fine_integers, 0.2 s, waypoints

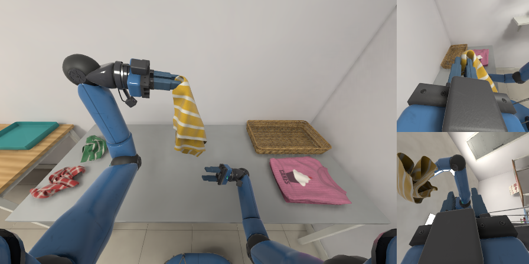R 451 -38 1025, -19 90 38, -42 28 -87, 38. L 502 66 1448, 22 -95 -20, -92 -13 -38, 13. Base. Head 0 42. Camera 114 0 1601, 74 0 -67, 0 -100 0
45129,-3839,102524,-11885,873,4981,3779,50152,6559,144800,13352,-15838,14969,1274,0,0,0,-4,7338

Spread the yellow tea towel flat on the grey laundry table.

45111,-3925,102758,-10878,1195,6023,3779,49574,6381,145431,12547,-16035,14800,647,-1,13,2,-4,7358
